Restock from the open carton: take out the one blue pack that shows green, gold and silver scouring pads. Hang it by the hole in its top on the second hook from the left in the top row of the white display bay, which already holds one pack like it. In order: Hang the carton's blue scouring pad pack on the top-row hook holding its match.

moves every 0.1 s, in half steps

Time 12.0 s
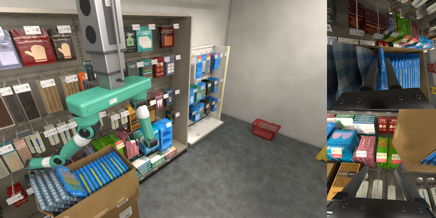C526 R410748583455570556422500437080e475691502 L293741491509577563561446558020e344675448

L500500500500500500480
R500500500
hold
hold
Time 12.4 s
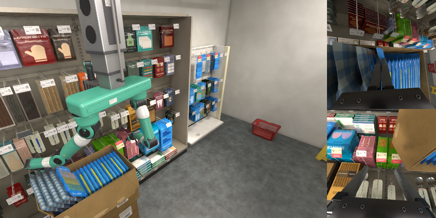C526 R410748583455570556422500437080e475691502 L293741491509577563561446558002e344675448

hold
hold
hold
hold
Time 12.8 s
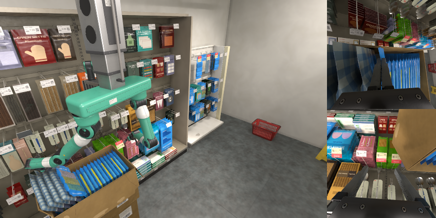C526 R410748583455570556422500437080e475691502 L293741491509577563561446558001e344675448

R480490501504496505500 L498488501501498504500
R460478503508490506500 L497472500499496508500
R430460502513480512500 L496446501499494514500
R408448498516474515500 L494424500499492520500
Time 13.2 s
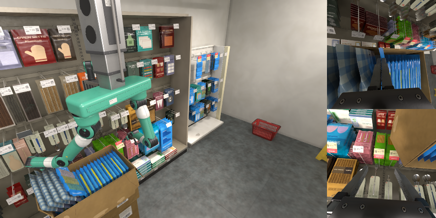C526 R404744583449566556426500433080e476692504 L292736491504578563562449559002e348679448

R386434488520468520500 L496398501501488528500
R371424477522464523500 L500378500503486534500
R367416462522462526500 L508370501509484540500
R367412451522460528500 L514372498514484544500
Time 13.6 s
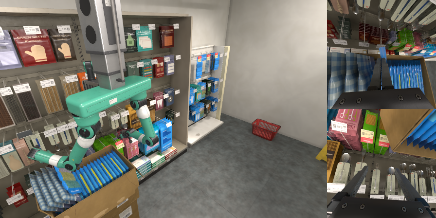C526 R384733579432552552440501420080e476694511 L292718491484576563566460564002e357686447

R371410437518460530500 L521378497518484545500
R376410428518460530500 L526382496519484547500
R383410417515460529500 L527384498521484548500
R392408409513462531500 L527384498521484548500
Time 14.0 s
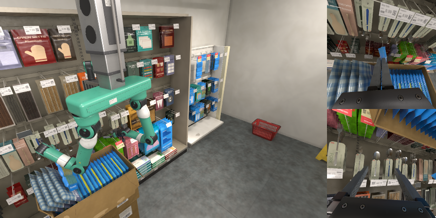C526 R365719568416536540458501409080e474695518 L296699491460562567569471567002e369692446

R399408399512462532500 L527384495522484547500
R408408391511462531500 L526384490522486547500
R416406385509462532500 L522386483522486547500
R425406380508462530500 L516388476522486547500
